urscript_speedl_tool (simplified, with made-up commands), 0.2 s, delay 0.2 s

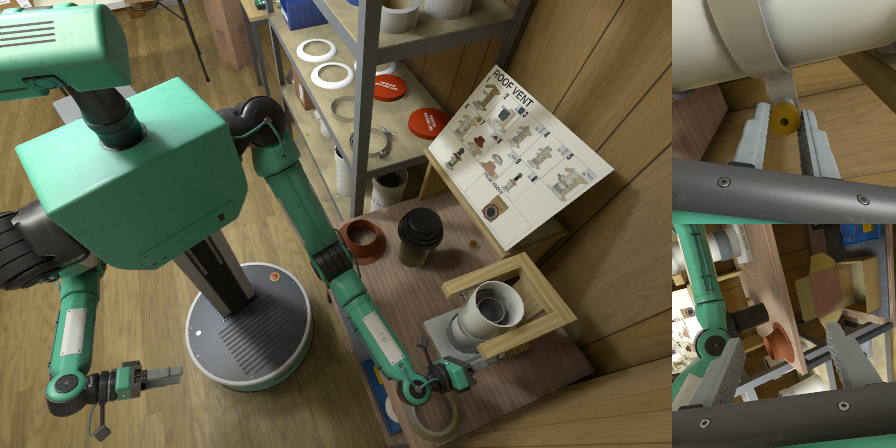R -401 891 154, 87 44 24, -43 90 -8, 68. L 368 901 196, 94 0 35, 14 -92 -37, 25. Base. Camera 1813, -1 83 55, 100 1 0

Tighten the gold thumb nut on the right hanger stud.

right: speedl(in_tool([0.000, 0.000, 0.000, 0.00, 0.00, 0.00]), a=5)
right: rq_move(97)
left: speedl(in_tool([0.003, -0.003, 0.002, 0.00, 0.01, 1.96]), a=5)
left: rq_move(227)
set_base([0.000, 0.000, 0.00])
